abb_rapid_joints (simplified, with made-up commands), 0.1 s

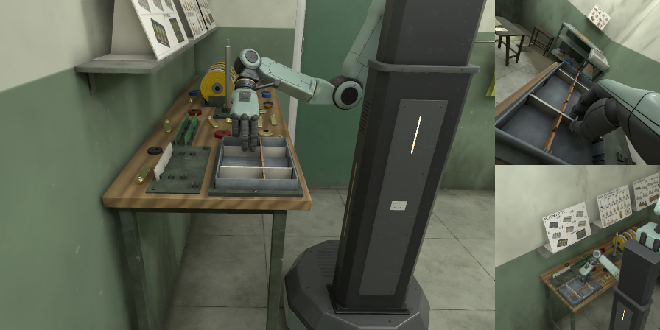R joints -97 16 97 42 -99 -66, -127 464 36, -10 1 -100, -99 7 10, 0, tips 19 46 149, 31 63 150, 8 65 149, -13 52 67. Torso joints 676. Base. Camera -1053 483 407, 90 -2 -43, -1 -100 2
MoveAbsJ [-97.4,15.8,97.0,42.0,-99.1,-66.3], v10, fine, tool0;
g_MoveTo 0.0;
Set_thumb [19.2,45.5,148.6];
Set_index [31.0,63.2,150.0];
Set_middle [7.9,65.2,149.2];
Set_ring [-13.4,52.2,67.1];
Set_torso [676.2];
Set_base [0.0,0.0,0.0];

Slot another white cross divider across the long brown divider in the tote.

MoveAbsJ [-97.4,15.8,97.0,42.0,-99.0,-66.4], v10, fine, tool0;
Set_thumb [19.2,45.3,148.6];
Set_index [31.4,63.9,149.9];
Set_middle [7.3,65.4,149.3];
Set_ring [-13.4,52.3,67.1];
